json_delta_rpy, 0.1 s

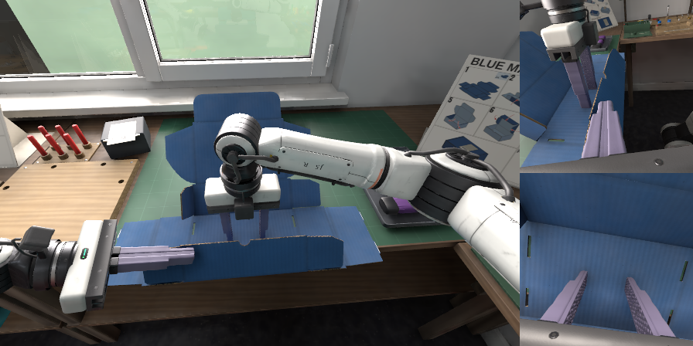R 430 1 775, 1 0 -100, 2 -100 0, 60. L 363 111 827, 18 -90 -39, -98 -20 0, 0. Base. Head -5 43. Camera 151 -7 1229, 72 -6 -69, -8 -100 0

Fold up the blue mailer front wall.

{"left": {"position": {"x": -12.9, "y": -0.6, "z": -1.8}, "rotation": {"roll": -3.9, "pitch": -0.7, "yaw": 0.0}}}
